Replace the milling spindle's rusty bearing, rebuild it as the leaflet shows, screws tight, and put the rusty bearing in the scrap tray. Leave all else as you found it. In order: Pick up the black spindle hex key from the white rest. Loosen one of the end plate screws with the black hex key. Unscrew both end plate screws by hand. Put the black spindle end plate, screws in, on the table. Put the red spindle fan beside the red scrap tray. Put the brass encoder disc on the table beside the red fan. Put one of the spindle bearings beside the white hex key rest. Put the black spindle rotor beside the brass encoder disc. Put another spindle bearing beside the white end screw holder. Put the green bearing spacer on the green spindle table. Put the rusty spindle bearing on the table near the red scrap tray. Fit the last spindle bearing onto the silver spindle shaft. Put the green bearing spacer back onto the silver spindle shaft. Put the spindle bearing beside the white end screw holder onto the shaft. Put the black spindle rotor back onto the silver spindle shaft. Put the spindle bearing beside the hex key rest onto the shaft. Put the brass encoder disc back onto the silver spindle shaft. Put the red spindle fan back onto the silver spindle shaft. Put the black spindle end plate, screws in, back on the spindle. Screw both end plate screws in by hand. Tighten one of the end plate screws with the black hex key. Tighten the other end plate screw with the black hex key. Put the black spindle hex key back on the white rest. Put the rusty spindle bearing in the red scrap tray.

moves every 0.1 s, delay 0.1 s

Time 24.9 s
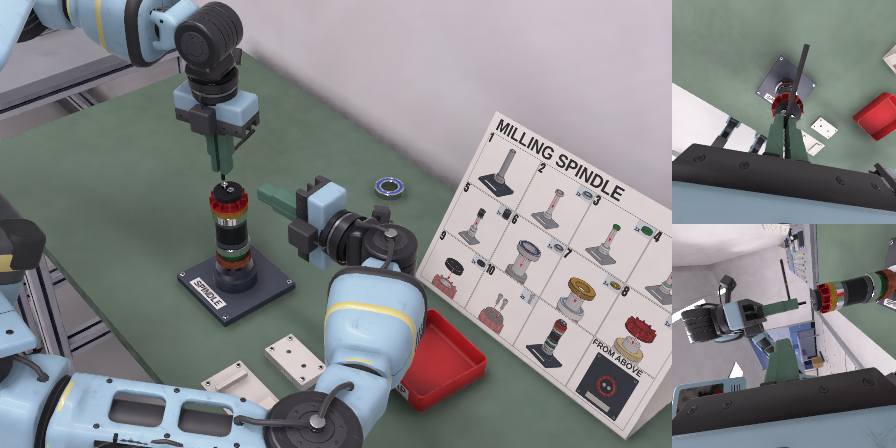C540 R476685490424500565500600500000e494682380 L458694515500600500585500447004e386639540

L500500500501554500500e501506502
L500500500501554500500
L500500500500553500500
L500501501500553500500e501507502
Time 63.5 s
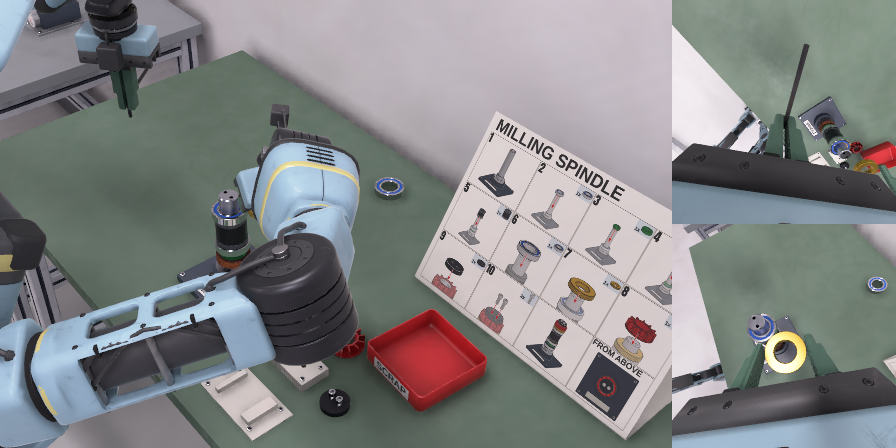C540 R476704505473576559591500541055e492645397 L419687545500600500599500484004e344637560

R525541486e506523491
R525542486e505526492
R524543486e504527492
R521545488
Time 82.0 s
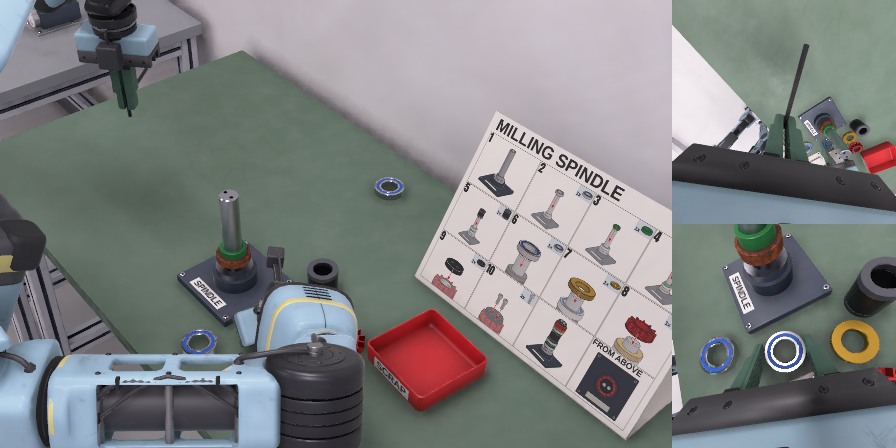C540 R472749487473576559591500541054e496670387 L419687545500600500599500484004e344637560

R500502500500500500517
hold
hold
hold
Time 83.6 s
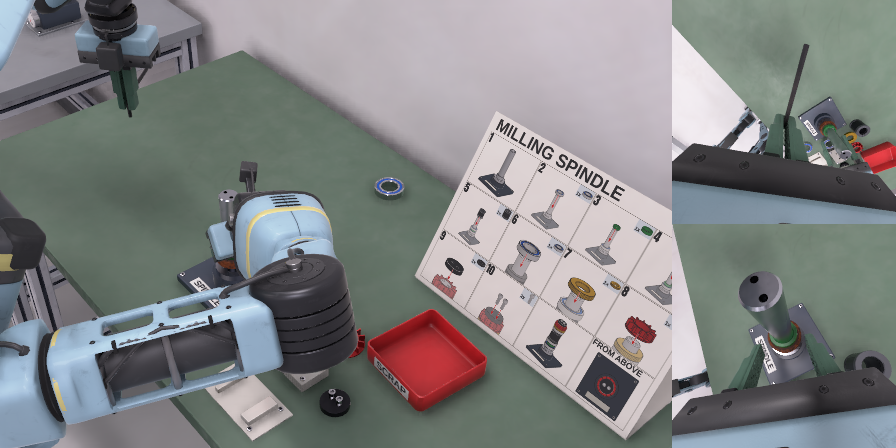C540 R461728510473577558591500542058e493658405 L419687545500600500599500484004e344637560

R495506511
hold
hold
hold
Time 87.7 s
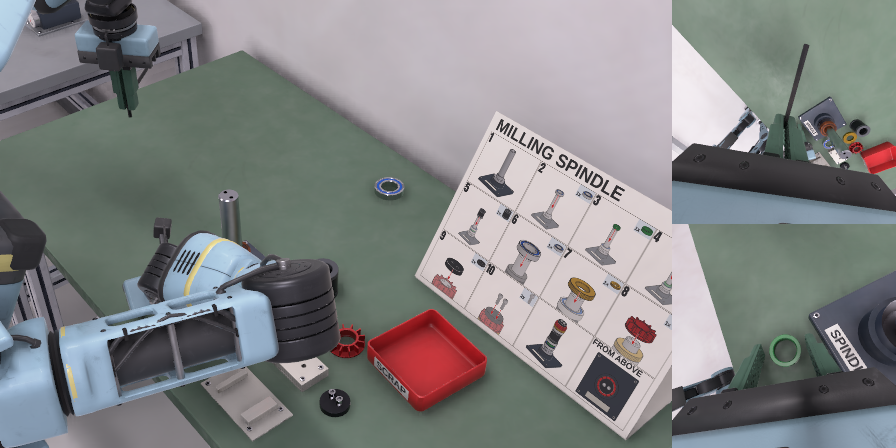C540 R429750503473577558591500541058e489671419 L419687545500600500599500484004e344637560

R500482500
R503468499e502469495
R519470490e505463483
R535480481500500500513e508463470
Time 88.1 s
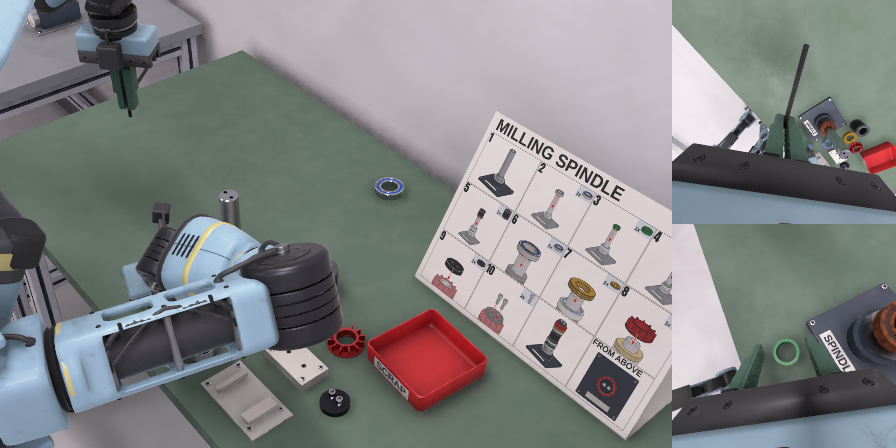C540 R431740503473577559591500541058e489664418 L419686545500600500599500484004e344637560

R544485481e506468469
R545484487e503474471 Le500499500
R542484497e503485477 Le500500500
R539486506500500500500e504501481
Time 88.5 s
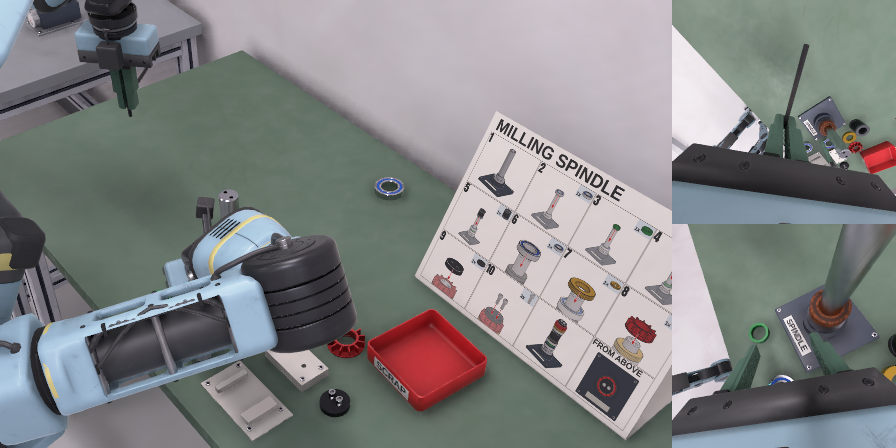C540 R450734496473577558591500541071e492651405 L419687544500600500599500484004e344637560

R534488515
R526494521
R511501530
R493511538
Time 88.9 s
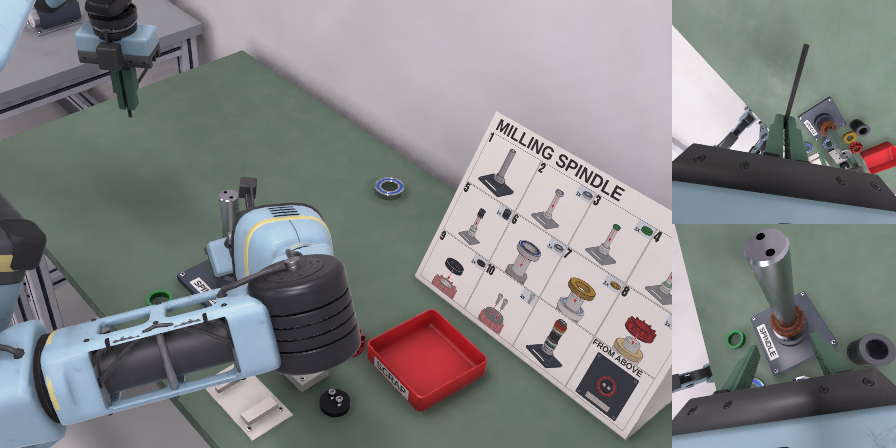C540 R463730503473576559591500541071e493654401 L419687544500600500599500484004e344637560

R487514533
R492509519
R498503506
R499501501
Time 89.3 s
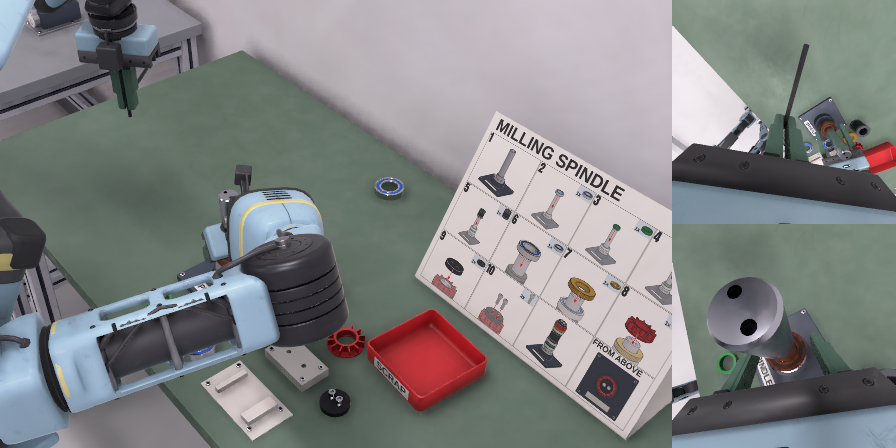C540 R459734515473577558591500541071e490658414 L419687545500600500599500484004e344637560

hold
R500500500500500500460
R500500500500500500460
R500500500500500500460 L500500500
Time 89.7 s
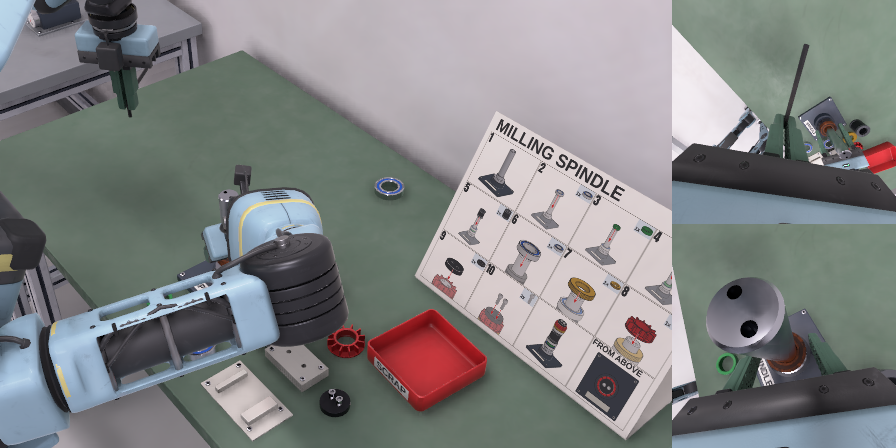C540 R459734515473577559591500541059e490658414 L419687545500600500599500484004e344637560

R500500500500500500460
R500500500500500500490
R500500500500500500490
R500500500500500500490
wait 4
R500490500
R500479500
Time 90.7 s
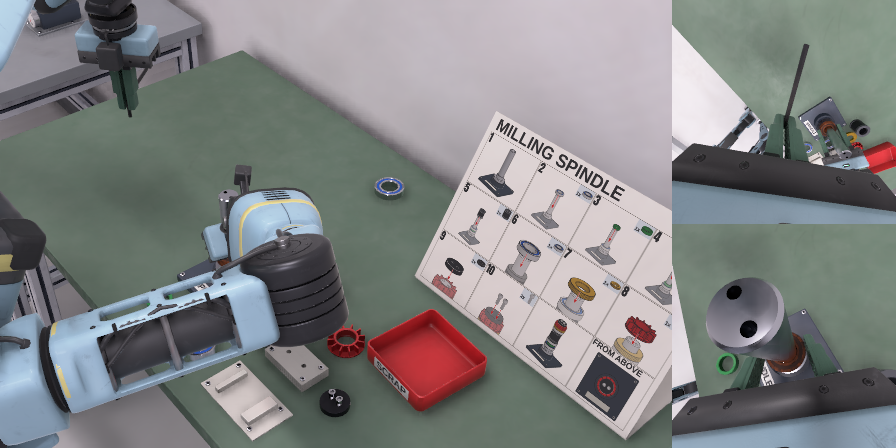C540 R459734515473577559591500541054e490658414 L419687545500600500599500484004e344637560

R499469499e499481495
R500464500
R499462500
R499463499
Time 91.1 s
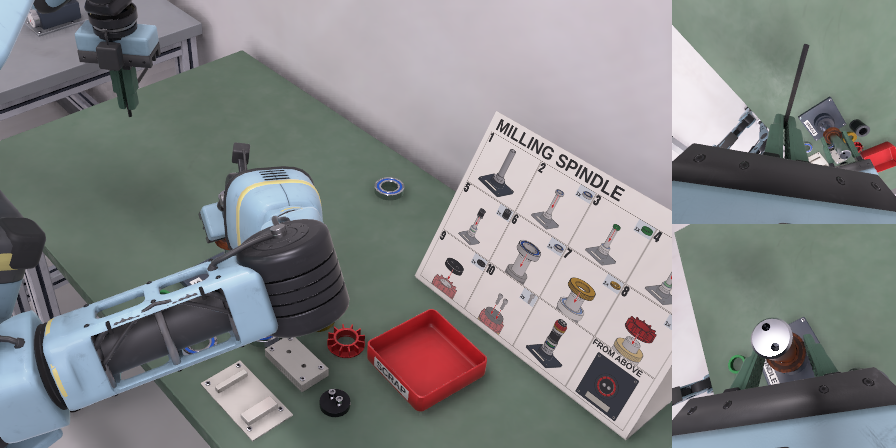C540 R459722515474577559591500541054e490651412 L419687545500600500599500484004e344637560

R499462499
R500463499
R503467494
R508473487
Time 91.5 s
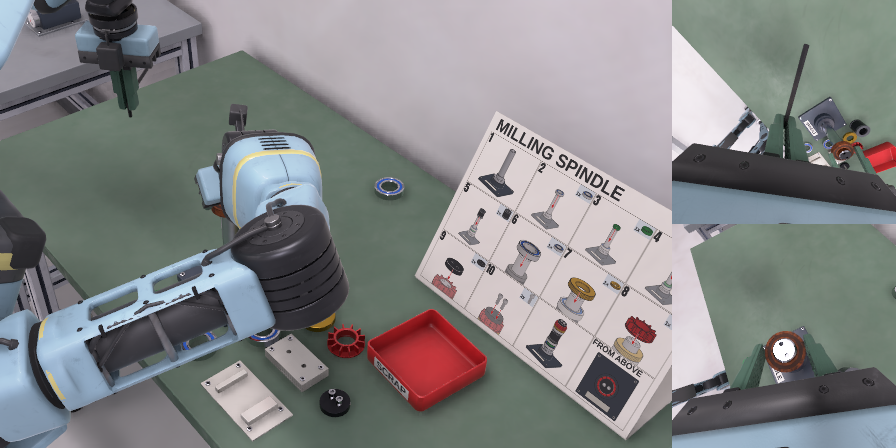C540 R459706515474577559591500541054e490645409 L419687545500600500599500484004e344637560

R519485473e505495470
R527495463
R530507459500501500500
R529514460500503500500
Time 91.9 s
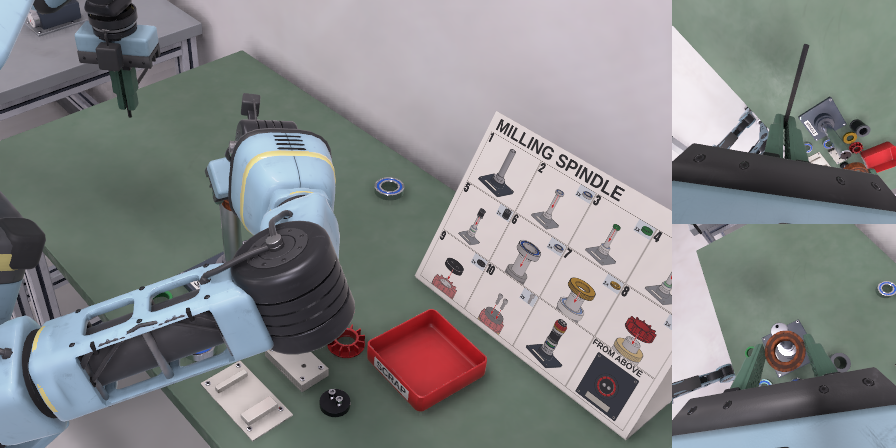C540 R466699504474577559591500541054e492643396 L419687545500600500599500484004e344637560

R528518461500504500500
R528519462500504500500e501514460
R529521462500504501500e498512462
R529521462500505501500e497516462
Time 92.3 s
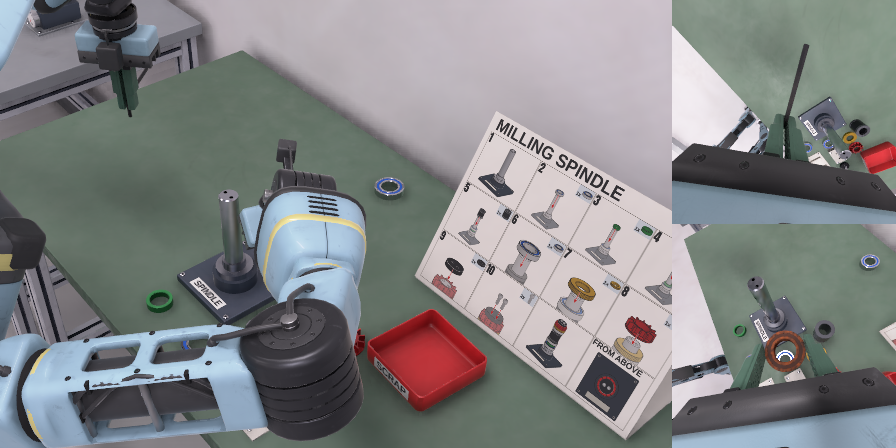C540 R479706487477577560593500536054e494650378 L419687545500600500599500484004e344637560

R528520461500505500500e495518464
R529519462500504499500e493515466
R528523461499504500500e491516467
R529519462500505500500e490513469
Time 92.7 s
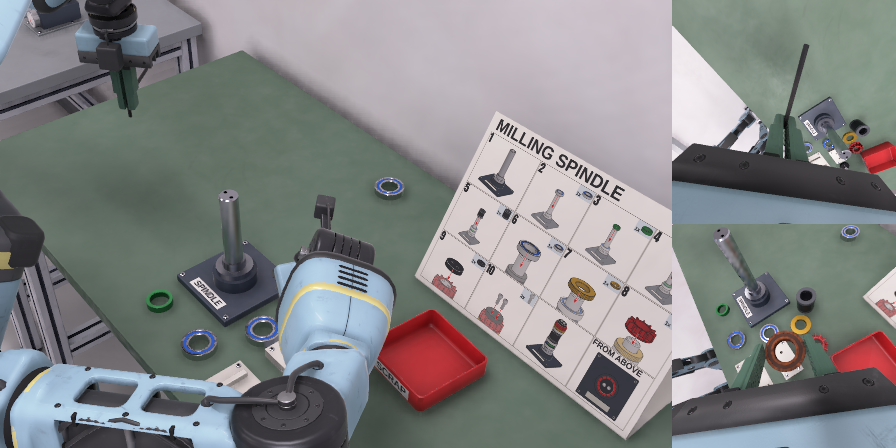C540 R492715470481577561595500530054e491657361 L419687545500600500599500484004e344637560

R528520461500505500500
R528520462500504500500
R529520462500504500500
R528521463500505500500
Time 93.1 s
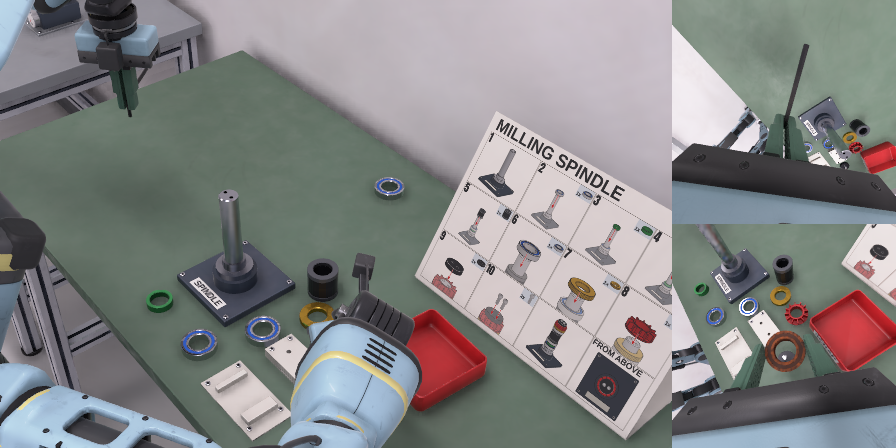C540 R505724453485577563597500523054e487663348 L419687545500600500599500484004e344637560

R525525467500505500500
R520530474500503500500
R512538485
R505543494500501500500e506508510
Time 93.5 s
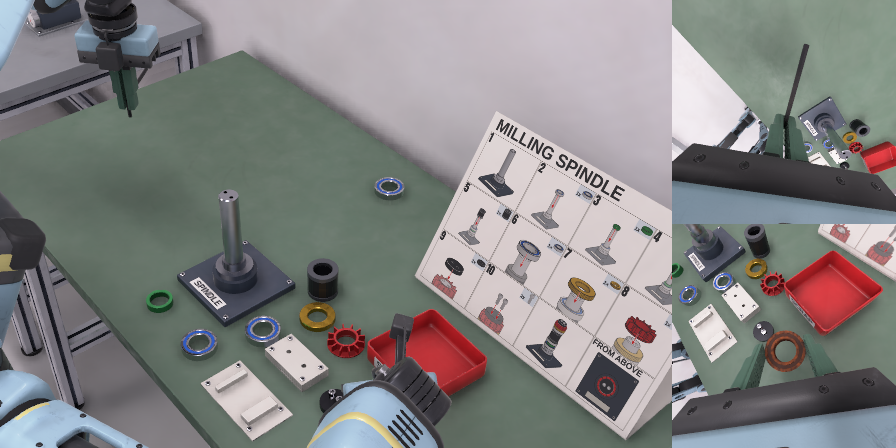C540 R516735439489576564598500517054e483668342 L419687545500600500599500484004e344637560

R501534498
R501517499
R500506500
hold
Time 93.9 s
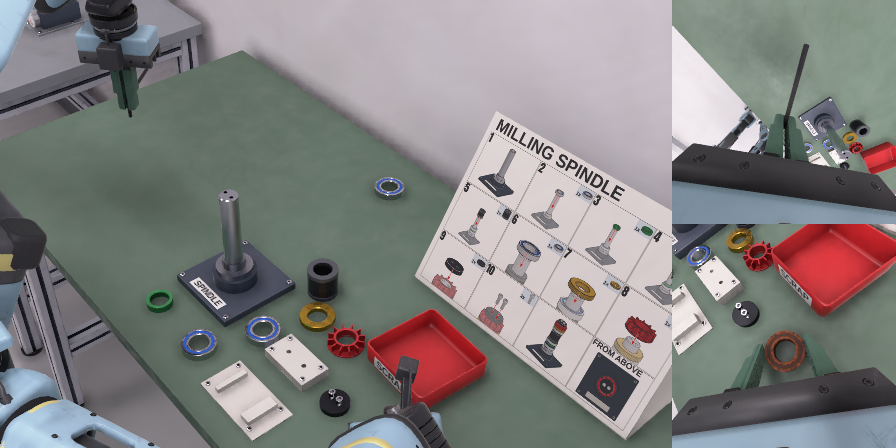C540 R517749437489576564599500517054e485671345 L419687545500600500599500484004e344637560

R499502500499500500500
hold
hold
R499502500500500500517
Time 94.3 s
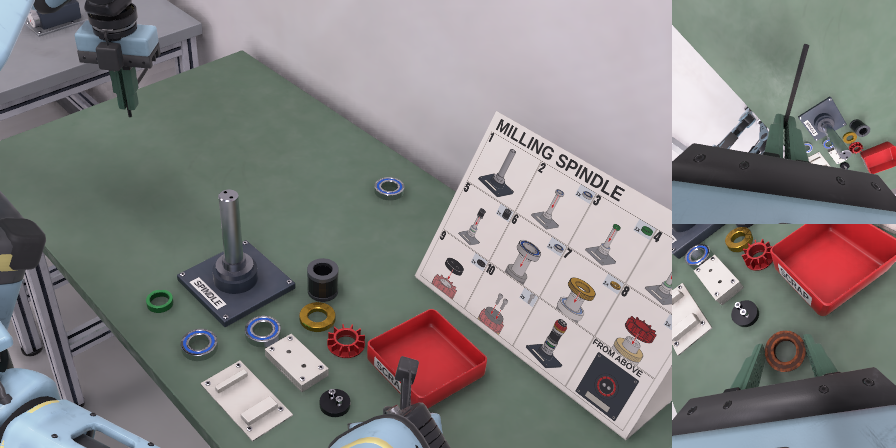C540 R517749437489576564599500517054e485671345 L419687545500600500599500484004e344637560

hold
hold
hold
R500497500
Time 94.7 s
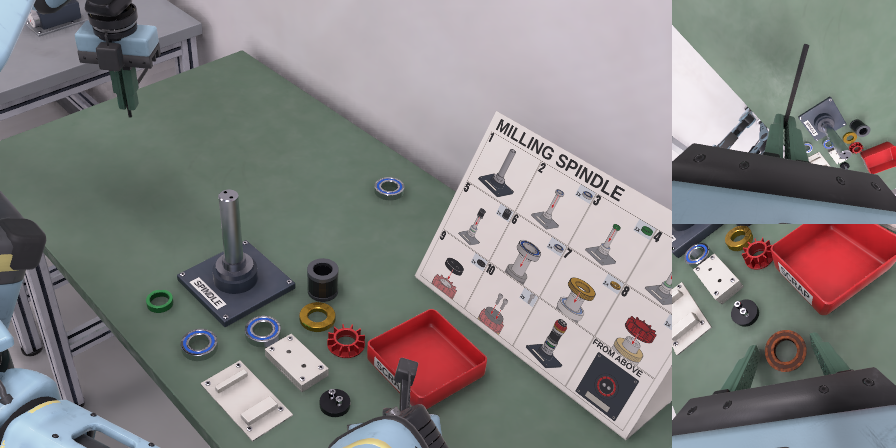C540 R517750437489576564599500517071e485671345 L419687545500600500599500484004e344637560

R500481500
R501467504
R502473521500502500500
R502487539500504500500
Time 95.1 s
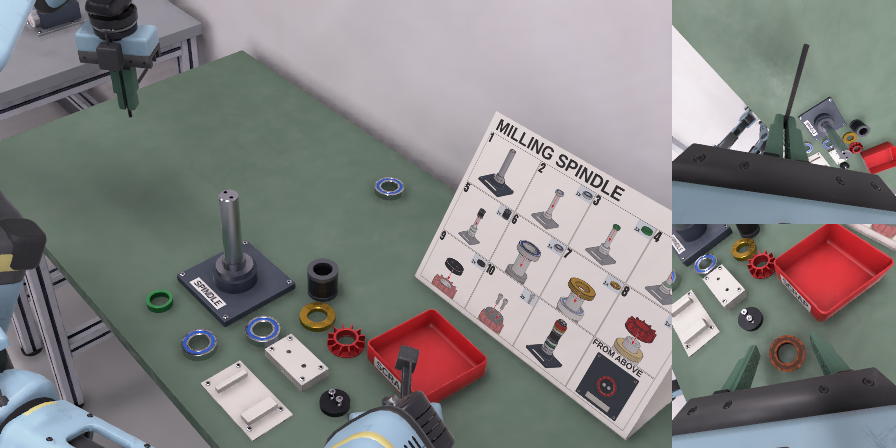C540 R517742438489576564599500516071e484669343 L419687545500600500599500484004e344637560

R503494549500504500500
R503495550500504500500
R503494550500504500500e515490542
R503493549500505500500
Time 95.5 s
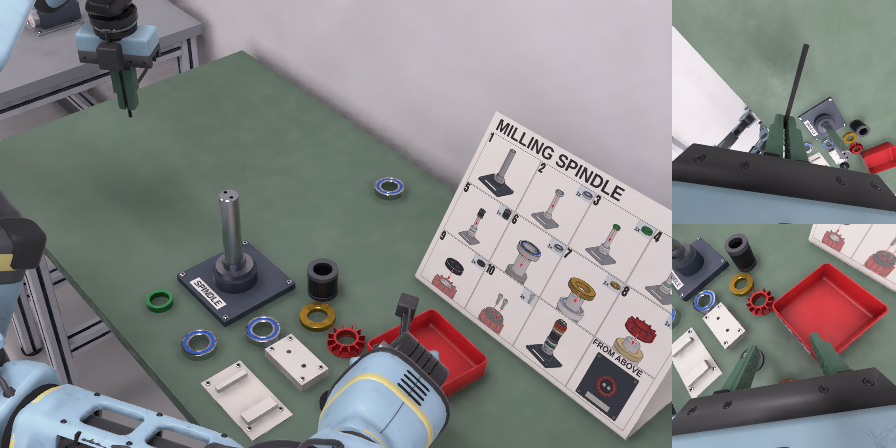C540 R518738457493576564599500511071e491667357 L419687545500600500599500484004e344637560

R504494549500505499500
R504495549500504499500
R504494549500504500500
R503494549500505500500
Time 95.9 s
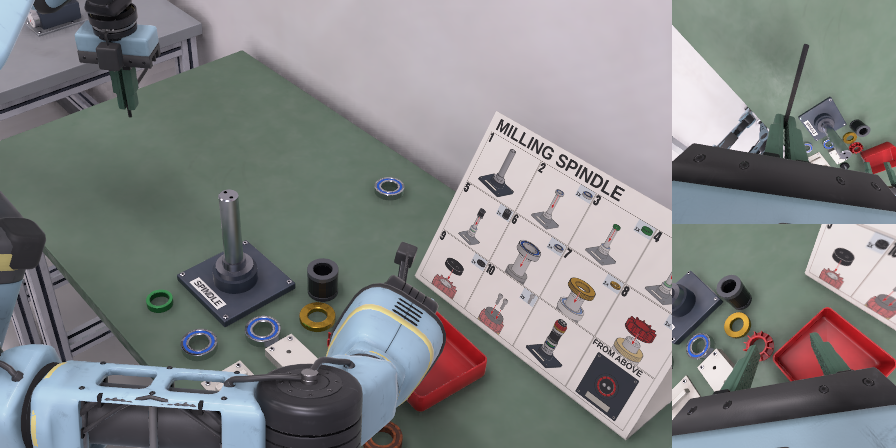C540 R519735479497576564600500504071e495663377 L419687545500600500599500484004e344637560

R503494549500505499500
R503494549500505499500
R503494549500504500500
R504494549500504500500
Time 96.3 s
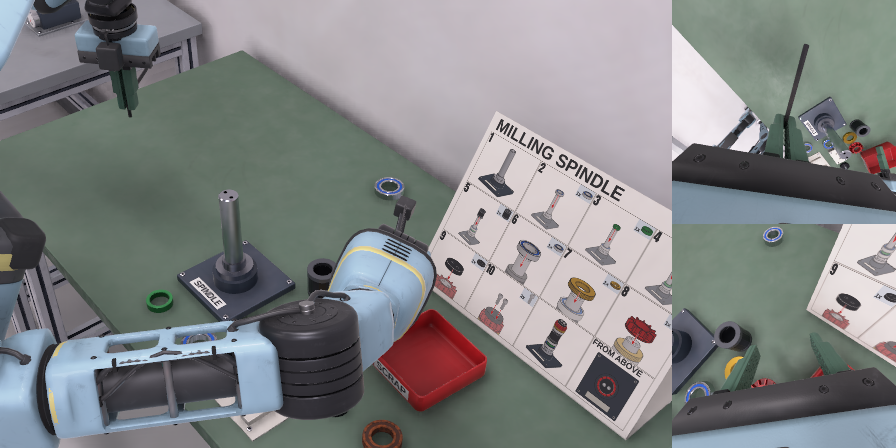C540 R520733500502577564600500497071e495662397 L419687545500600500599500484004e344637560

R504494549500505499500
R503494546500504499500
R501496529
hold
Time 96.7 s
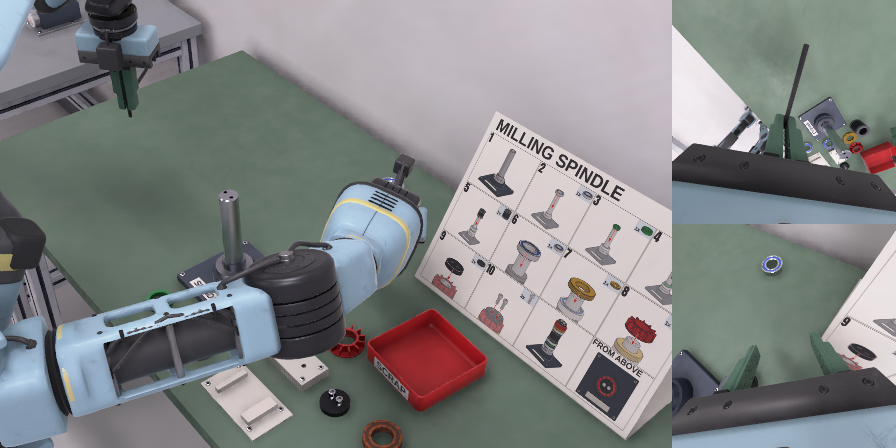C540 R521730522505577564600500491071e489665418 L419687545500600500599500484004e344637560

hold
R501499499
hold
R500500501500501500500
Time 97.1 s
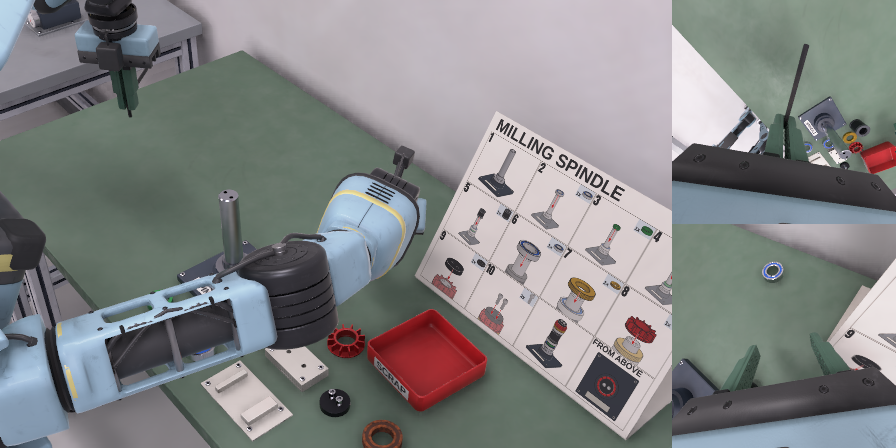C540 R521730524506577564600500491071e488666421 L419687545500600500599500484004e344637560

B503504500
B509509500
B516516500
B523522500
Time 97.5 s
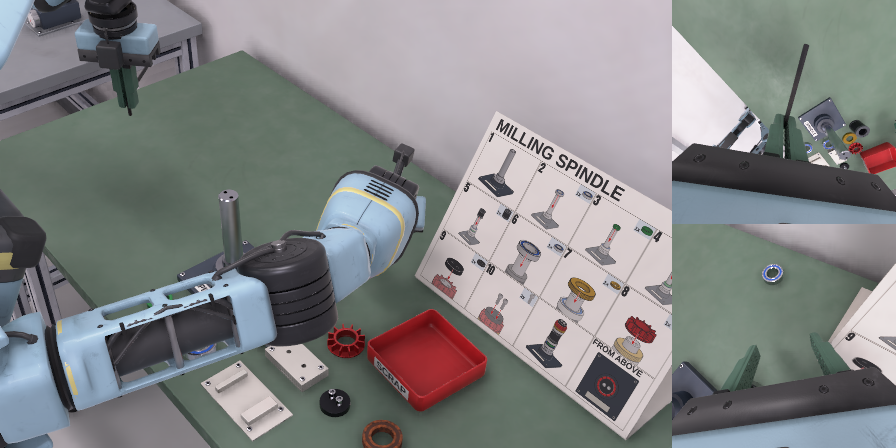C540 R521730526506576564600500490071e488666423 L419686546500600500599500484004e344637562

B528527500
R500501501 B531531500
B533533500
B534534500
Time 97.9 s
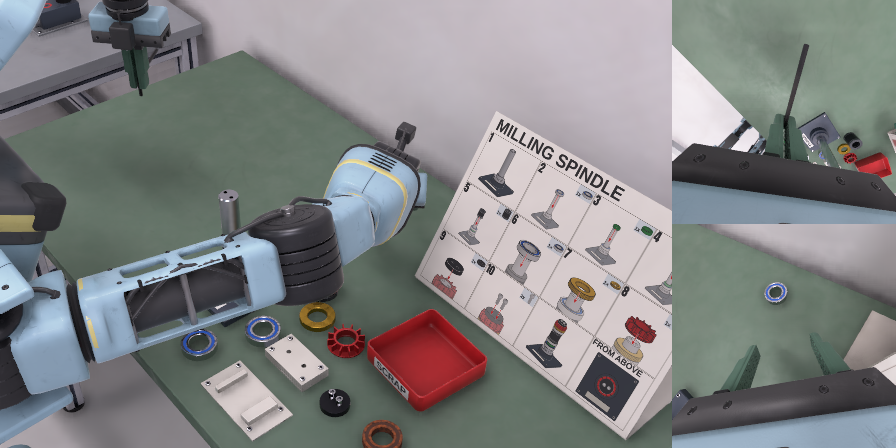C540 R523730542506577564600500490071e490666439 L421687563500600500599500484004e346637578

B534534500
B533532500
B530529501
B526526501
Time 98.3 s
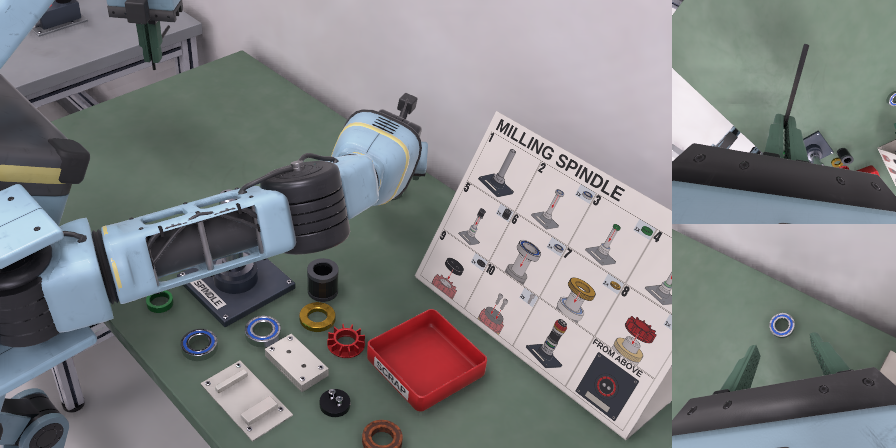C540 R525730563506577564600500490071e492666460 L423687584500600500599500484004e348637599

B520520500
B514514499
B508508500
hold
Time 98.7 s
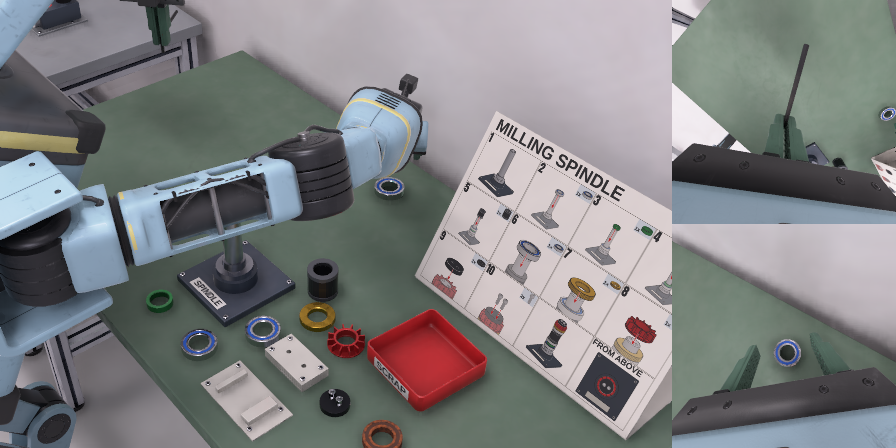C540 R526731577506577564600500490071e493666473 L424687597500600499599500484004e349637612

hold
hold
hold
hold
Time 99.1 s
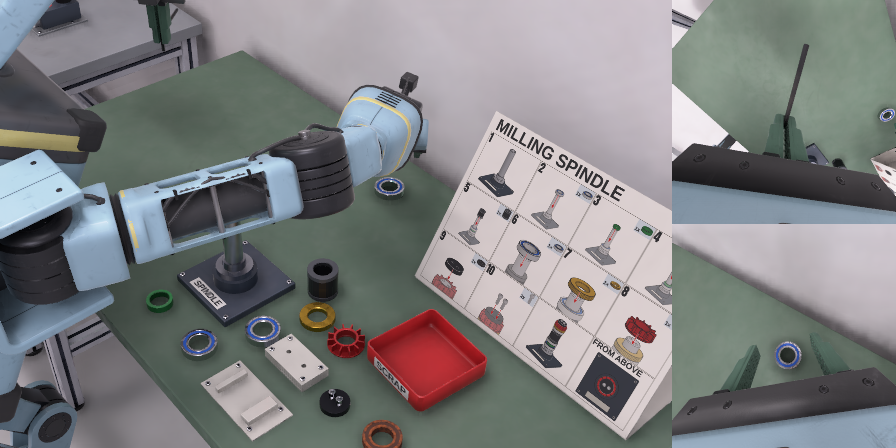C540 R526730577506577564600500490071e493666474 L424687597500600500599500484004e349637613

R499519500
R499535500
R499530500
R500512500
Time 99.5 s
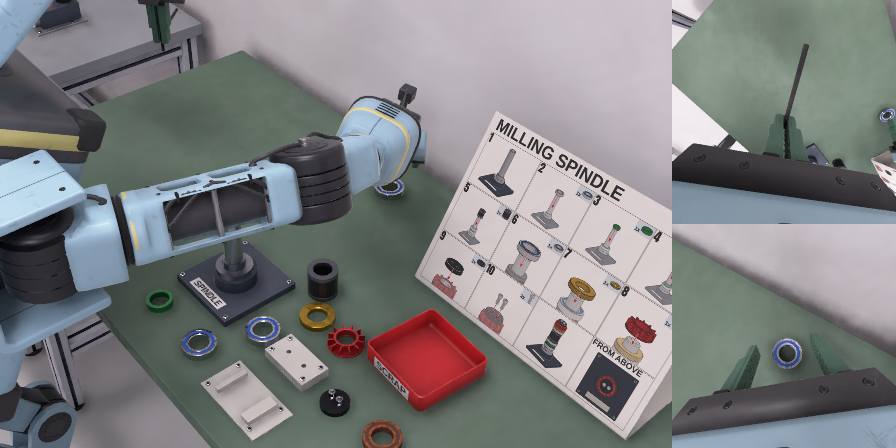C540 R526738577506577564600500490071e493671475 L424687598500600500599500484004e349637613

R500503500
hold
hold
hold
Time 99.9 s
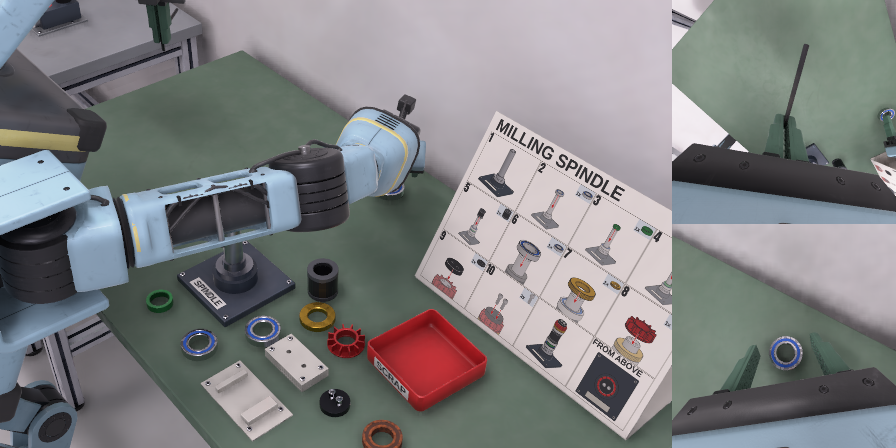C540 R526741577506577564600500490071e492673475 L424687598500600500599500484004e349637613

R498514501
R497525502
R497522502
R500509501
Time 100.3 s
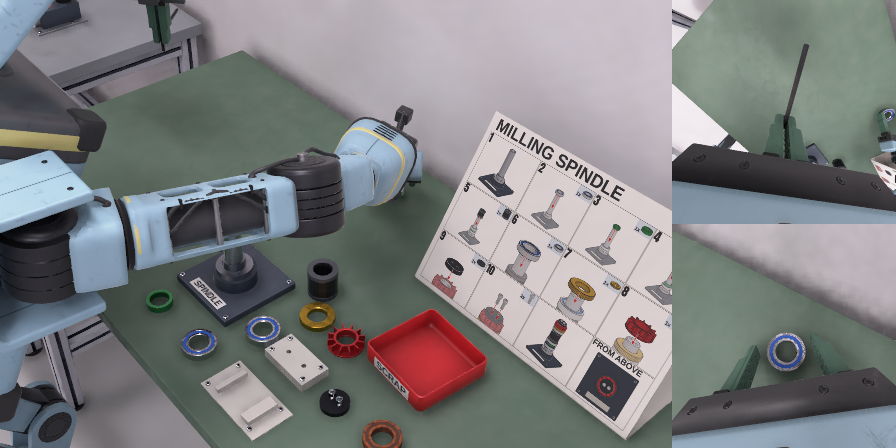C540 R525748578506577564600500490071e491677477 L424687598500600500599500484004e349637613

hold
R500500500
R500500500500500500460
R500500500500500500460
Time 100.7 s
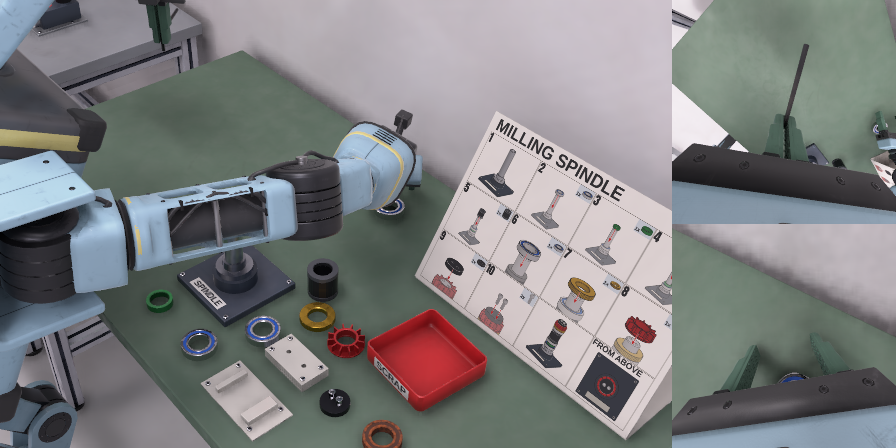C540 R525749578506577564600500490071e491679477 L424687598500600500599500484004e349637613

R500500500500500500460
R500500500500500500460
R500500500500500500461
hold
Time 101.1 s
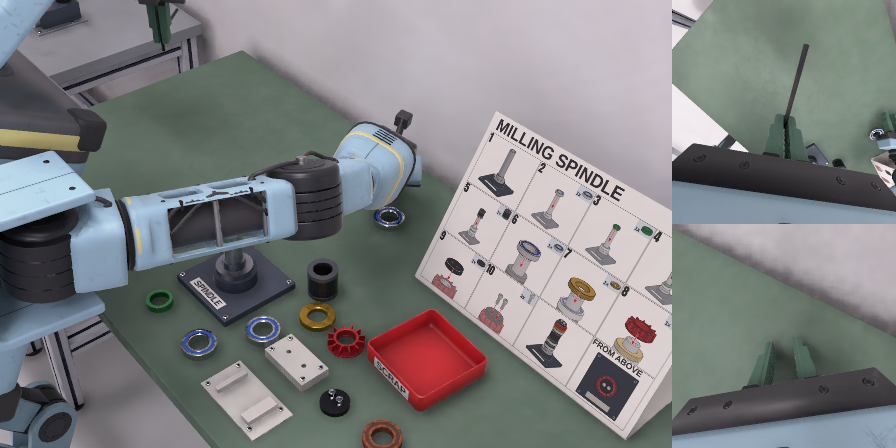C540 R525749578506577564600500490018e491679477 L424687598500600500599500484004e349637613

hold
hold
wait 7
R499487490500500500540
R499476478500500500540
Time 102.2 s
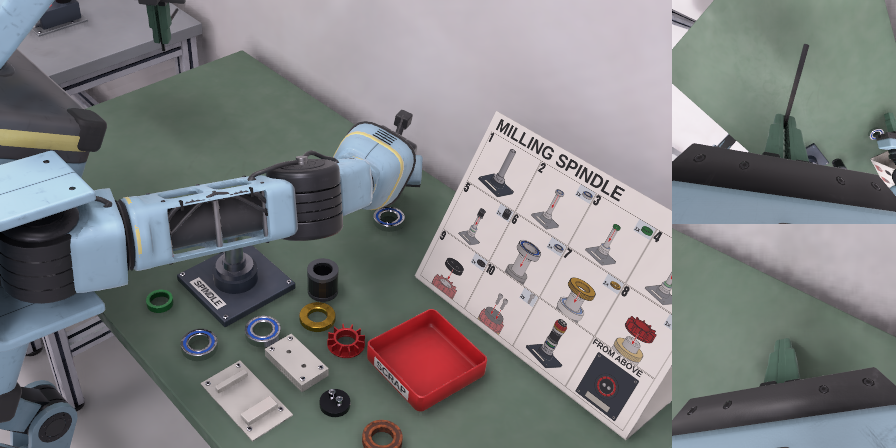C540 R525749578506577564600500490000e491679477 L424687598500600500599500484004e349637613

R499478468500500500540
R497490464500499500540
R497496462500500500536
R498499462
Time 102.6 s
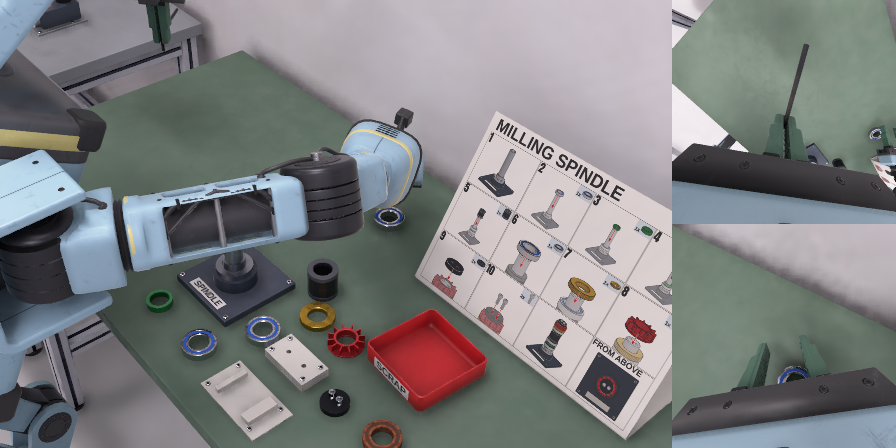C540 R524741566506577564600500490049e497668464 L424687598500600500599500484004e349637613

R498501475
R499503489
R500502497
hold
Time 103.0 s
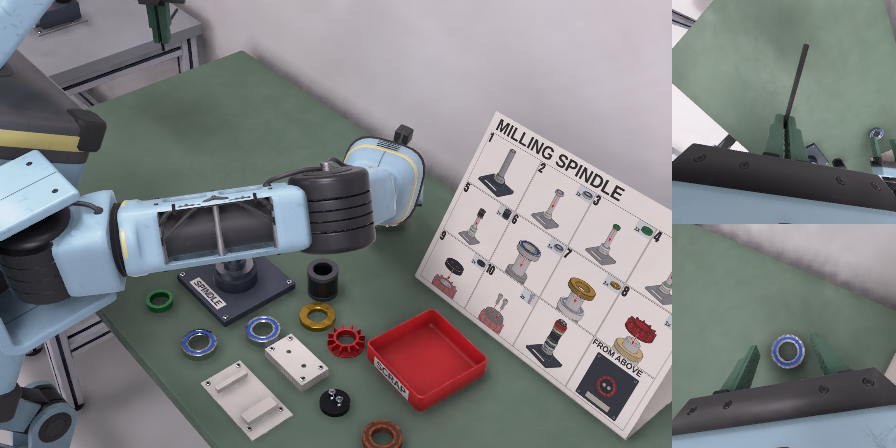C540 R524741555507576564600499490071e500664453 L424687598500600500599500484004e349637613

hold
hold
R500513503
R501525505
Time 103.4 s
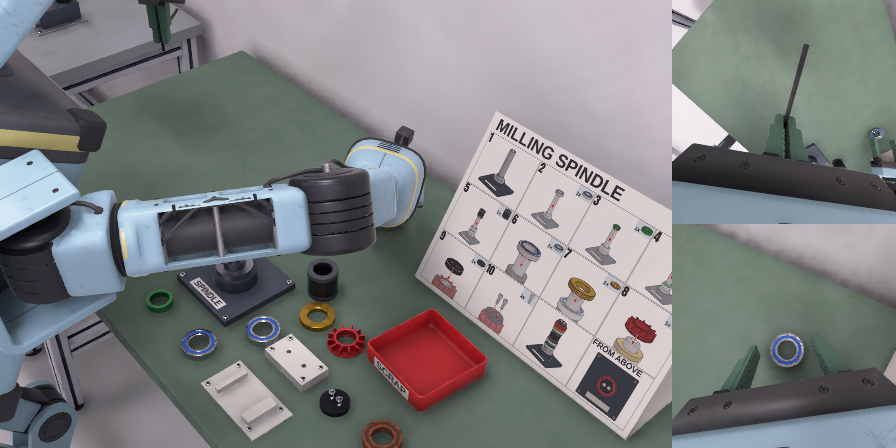C540 R524742554507577564600500490071e500664453 L424687598500600500599500484004e349637613

R501521504e498513508
R501509501e499504503
R500502500e500501501
Re500501500
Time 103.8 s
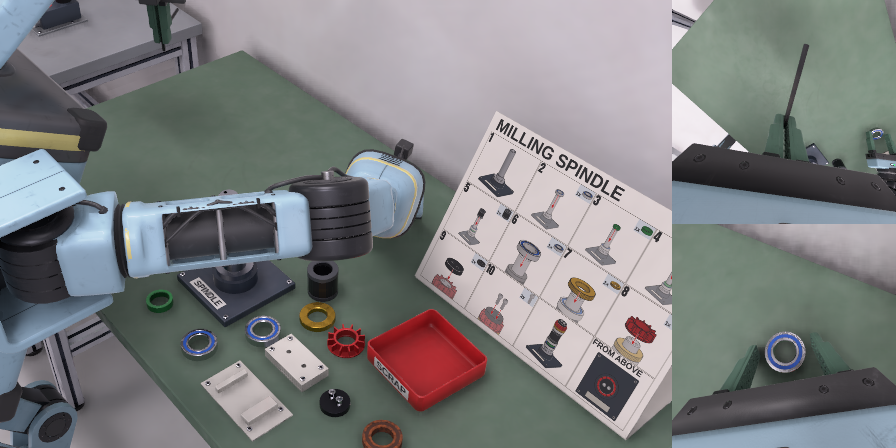C540 R524749556506577564600500490071e499669456 L424687598500600500599500484004e349637613

R500499500500500500460
R500500500500500500460
R500501500500500500460
R500500500500500500460
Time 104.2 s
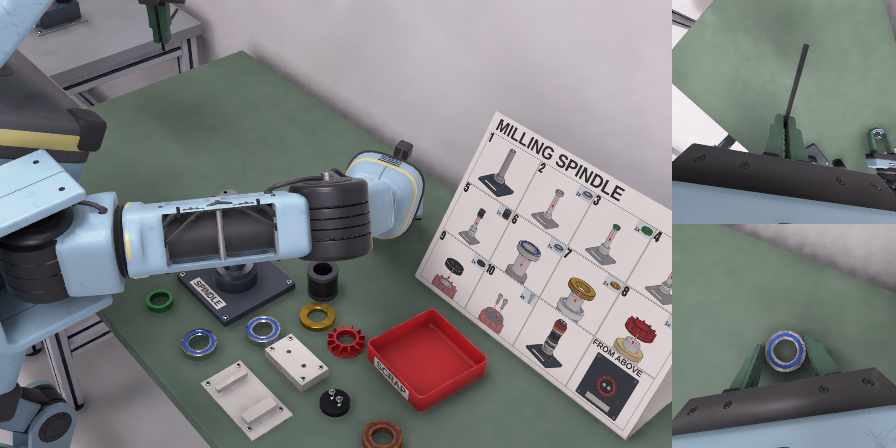C540 R524749556506577564600500490054e499669456 L424687598500600500599500484004e349637613

R500500500500500500490
R500500500500500500490
R500500500500500500490
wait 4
R500482500
R500464500
R500455500
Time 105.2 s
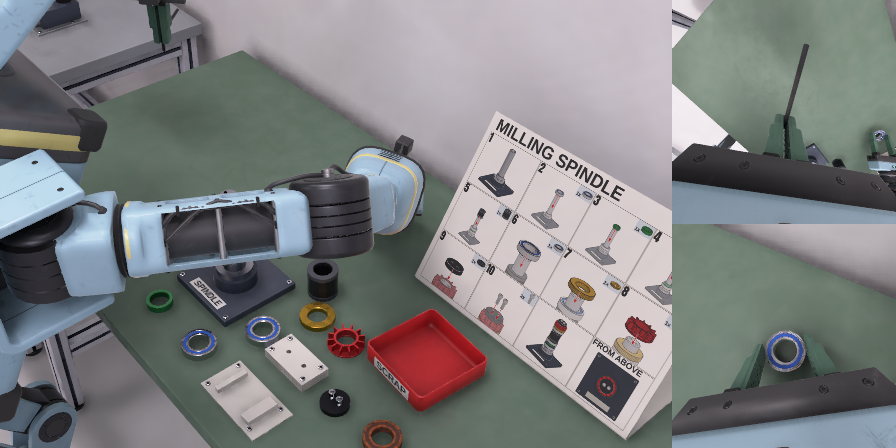C540 R524744556507576564600500490054e499668455 L424687598500600500599500484004e349637613

R499460499
R500474500e499483495
Re499493499
hold
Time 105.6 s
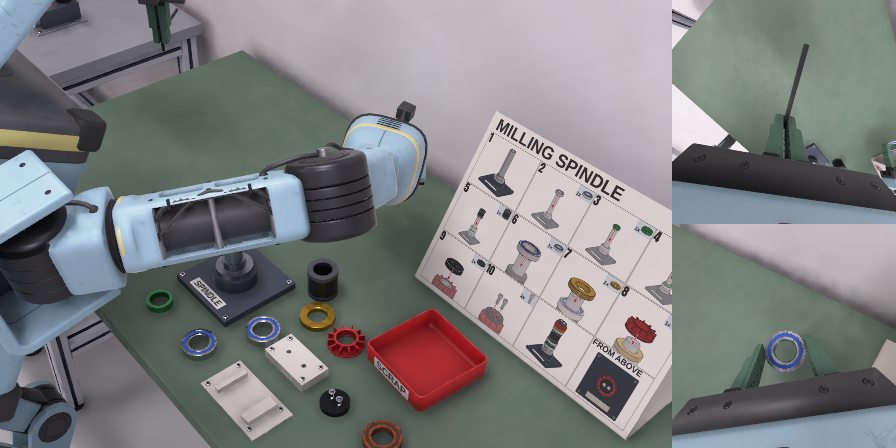C540 R524731555506577564600500490054e499658452 L424687598500600500599500484004e349637613

hold
B499499500
B496496500
R500498500 B491491500
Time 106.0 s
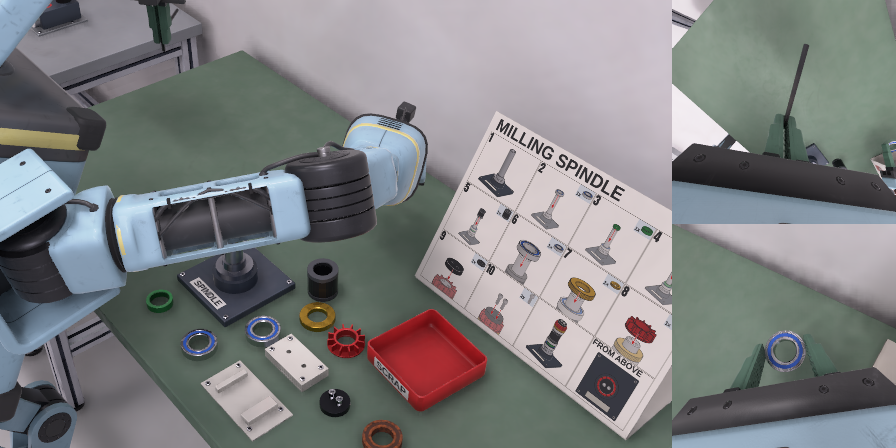C540 R524731555506577564600500490054e499658452 L424687598500600500599500484004e349637613

B485485500
B478478500
B473473500
B470469500
